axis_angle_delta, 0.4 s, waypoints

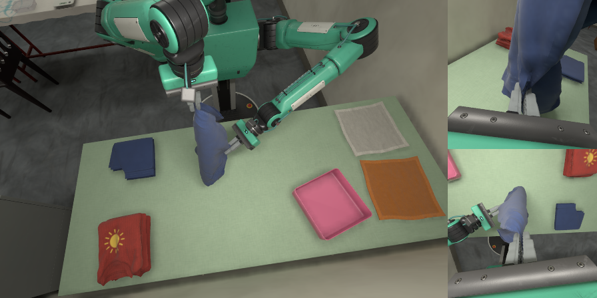R 600 -119 536, 1 -9 -100, 17 -98 9, 5. L 605 -51 235, 35 -83 -44, -92 -39 0, 5. Base. Camera 916 -61 947, -41 0 -91, 14 99 -6

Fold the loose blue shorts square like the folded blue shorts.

right position: -0.2 -0.8 -0.2; rotation: -0.20 -0.26 0.94 9.3; gripper: 0.7
left position: -0.3 3.7 1.2; rotation: 0.97 -0.25 -0.07 7.5; gripper: 0.6
base: 0.0 0.0 0.0
